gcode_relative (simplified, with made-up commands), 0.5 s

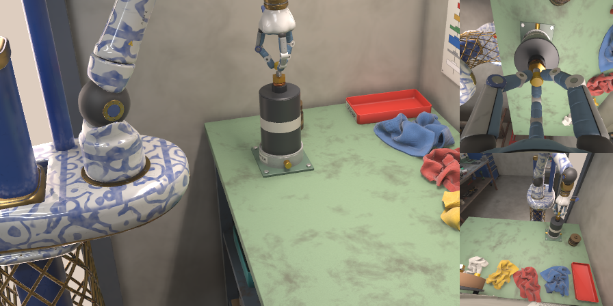R 500 186 285, 1 0 -100, 90 -44 0, 16, tips 0 -15 146, 14 8 146, -14 8 146. Base. Camera 115 -1351 926, 14 86 -49, 98 -19 -7

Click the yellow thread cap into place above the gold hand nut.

G91 G1 X0.5 Y0.0 Z-14.8 A0.0 B0.0 C0.0 S18.3
M100 (thumb) 0.0 -12.6 5.4
M100 (index) 16.2 9.5 8.2
M100 (middle) -16.2 9.6 8.1
